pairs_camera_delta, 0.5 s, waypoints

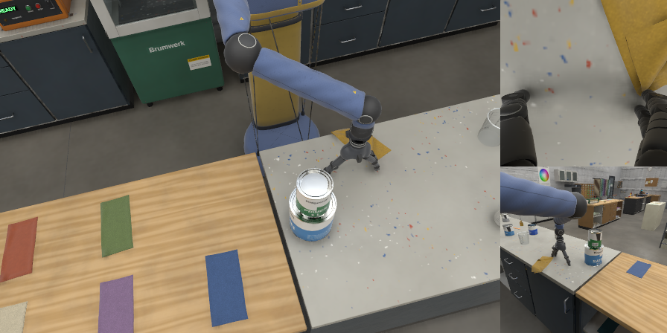R 403 13 1398, 9 55 83, 98 -18 1, 152, tips 0 -103 170, 15 107 168, -15 103 171. Camera 1210, -9 -56 -83

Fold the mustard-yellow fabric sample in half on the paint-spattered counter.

position x=+12 y=+51 z=-28 rotation rx=-0.6 ry=-0.4 rz=+0.4 thumb thumb_x=+0 thumb_y=+4 thumb_z=+3 index index_x=+0 index_y=-6 index_z=+3 middle middle_x=+0 middle_y=-2 middle_z=+1
